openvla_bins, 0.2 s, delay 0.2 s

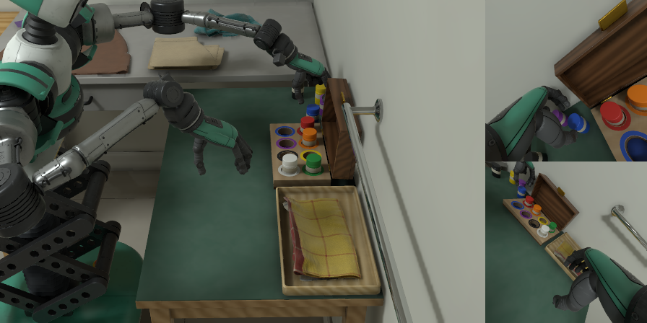R -46 9 1265, 2 82 57, 97 -16 20, 63, tips 15 8 124, 21 86 125, 4 86 125, -13 87 122, -27 89 109. L 192 -173 1651, 12 81 57, -99 12 4, 48, tips 15 -15 124, 24 -78 125, 6 -79 126, -10 -40 66, -22 -39 59. Base. Camera 898, -2 -82 -58

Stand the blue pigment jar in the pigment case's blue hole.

128 128 128 128 128 128 167 128 128 128 128 128 128 128 128 128 128 128 128 128 128 128 128 131 130 128 128 128 129 128 128 128 128 128 128 128 128 128 128 128 128 128 128 128 128 128 128
